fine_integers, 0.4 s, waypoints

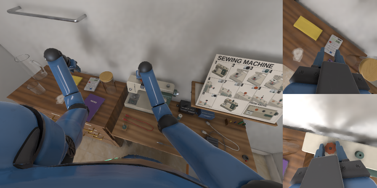R 670 126 294, 49 16 -86, 31 -95 -1, 39. L 588 598 357, 46 19 -87, 37 -93 0, 36. Base. Camera 102 15 886, 57 12 -81, 20 -98 0
66994,12604,29403,-29117,-4544,-8016,3864,58794,59805,35739,-28867,-5586,-7750,3625,0,0,0

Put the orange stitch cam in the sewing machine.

66933,12618,28732,-29111,-4546,-8029,3628,58783,59802,35744,-28867,-5585,-7751,3625,-7,-4,-2
